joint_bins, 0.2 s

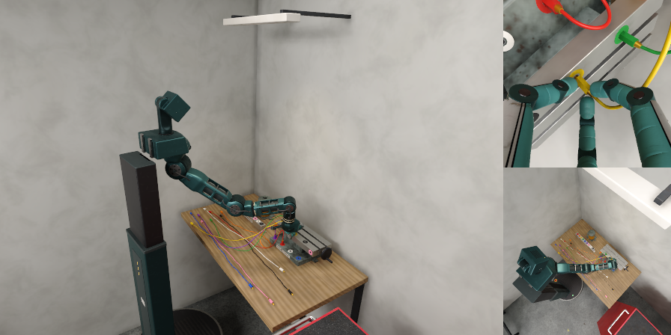R joints 45 49 53 6 -100 -66, 574 -340 986, 66 28 -69, 64 26 72, 15, tips 0 -22 153, 11 6 151, -11 6 151. Torso joints 734. Base. Camera -559 -1320 1940, 59 71 -37, 77 -64 2

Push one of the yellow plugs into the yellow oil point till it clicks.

128 128 127 128 128 128 30 128 128 128 119 122 118 137 122 118 128 128 128 128
